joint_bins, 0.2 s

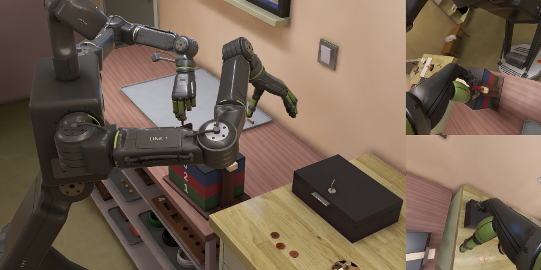R joints 93 18 -71 88 -122 96 -117, 560 -29 366, 0 0 -100, 100 0 0, 96, tips 15 -12 123, 21 106 124, 4 106 125, -13 107 122, -28 104 102. L joints 85 73 -85 116 120 -73 -74, 352 237 227, 11 -2 -99, 35 94 2, 7, tips 15 -36 124, 23 -59 125, 7 -58 126, -10 -43 56, -22 -42 51. Torso joints 455. Base. Camera 123 -1262 1108, 16 83 -54, 98 -19 0

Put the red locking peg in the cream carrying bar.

128 128 128 128 128 128 128 255 128 128 128 128 128 128 128 128 128 128 128 128 128 128 128 127 127 128 126 129 128 127 0 128 128 128 128 128 128 128 128 128 128 128 128 128 128 128 128 128 128 128
